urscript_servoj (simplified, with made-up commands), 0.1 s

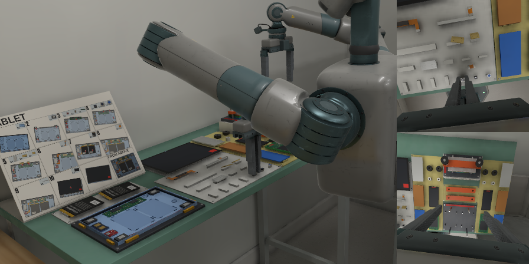R joints 120 72 -98 100 -77 108 44, 512 -511 201, 0 0 -100, -25 -97 0, 128. L joints 114 0 -112 119 -77 61 100, 395 -82 16, 0 0 -100, -19 -98 0, 12. Torso joints 605. Base. Camera -238 1055 548, 57 -77 -29, -82 -57 -8
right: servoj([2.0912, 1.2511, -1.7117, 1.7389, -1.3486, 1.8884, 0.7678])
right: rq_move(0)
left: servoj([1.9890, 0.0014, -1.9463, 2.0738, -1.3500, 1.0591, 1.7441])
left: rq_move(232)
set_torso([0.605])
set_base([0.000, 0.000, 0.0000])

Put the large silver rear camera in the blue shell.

left: servoj([2.0131, 0.0233, -1.9201, 2.0753, -1.3116, 1.0813, 1.7179])
left: rq_move(255)
set_base([0.000, 0.000, 0.0002])
